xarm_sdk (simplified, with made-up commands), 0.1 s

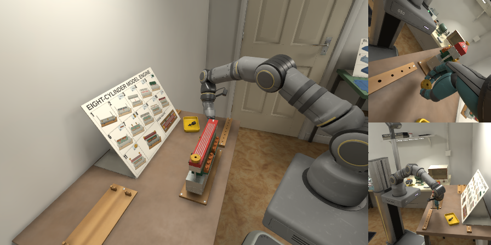R 506 -45 61, 0 0 -100, -60 80 0, 21, tips 13 24 104, 20 58 105, 5 58 104. Base. Camera 151 532 521, 55 -63 -54, -76 -65 -1
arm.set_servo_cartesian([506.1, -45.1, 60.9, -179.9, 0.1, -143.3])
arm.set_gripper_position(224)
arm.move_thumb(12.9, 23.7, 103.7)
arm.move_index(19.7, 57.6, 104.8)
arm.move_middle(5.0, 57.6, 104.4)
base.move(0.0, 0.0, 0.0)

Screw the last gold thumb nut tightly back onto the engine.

arm.set_servo_cartesian([501.9, -40.2, 131.2, -179.9, 0.0, -137.0])
arm.set_gripper_position(68)
arm.move_thumb(13.9, 36.6, 99.7)
arm.move_index(18.7, 50.3, 103.0)
arm.move_middle(4.7, 51.8, 102.2)
base.move(-0.1, -0.1, 0.0)
